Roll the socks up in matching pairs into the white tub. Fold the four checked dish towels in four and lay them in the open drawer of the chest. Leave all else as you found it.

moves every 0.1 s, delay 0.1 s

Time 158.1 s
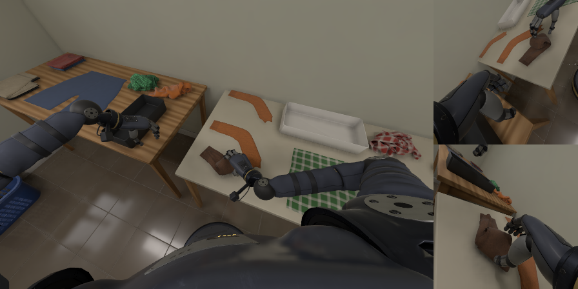C555 R517654325478589540458454578066t515506625i521587625m504587626r488587621l473587610e614592289 L429623340500600499418500442050t515486624i521421626m504421625r487421622l472418609e373570257 E488555

R500513500
R501512499501500500500
R500507500
hold
hold
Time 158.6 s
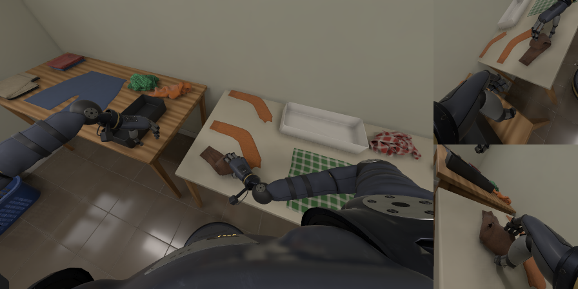C555 R517659325477588543459452577067t515506625i521588625m504588625r488588621l473586610e612595288 L429623340500600499418500442050t515486624i521421626m504421625r487421622l472418609e373570258 E488555

R500502500498500499500t500501500i500499500m500499500r500499500l500503499
R500503501496500498500t500504500i500498500r500494500l500498499
R500503501495500497500t501513499i500493500m500496499
R499503501495500497500t501519498i500489499m500494499r500495500l499497499
R499503502495500498500t501521497i500487499m500492499r500496500l499497500
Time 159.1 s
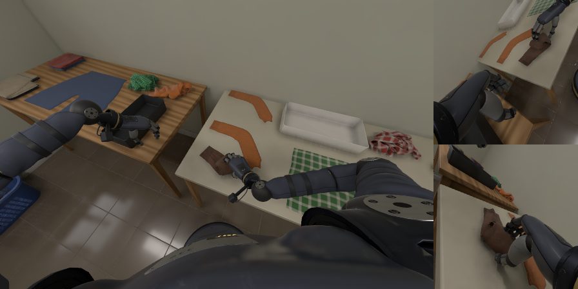C555 R517660325481591536457459580050t515518624i521581625m504584625r488582621l473584609e611594289 L429623340500600499418500442050t515486624i521421626m504421625r487421622l472418609e373570257 E488555

R499502501495500498500t500493500i500501500m500499500r500501500l500501500
R500501501495500497500i500506501m500501501l500502500
R500501501495500497500t499487502m500501501r500501500l500501500
R500501502494500497500t499495500i500503500
R500501502495500497500t499500500i500498500m500497500r500497500l500498500
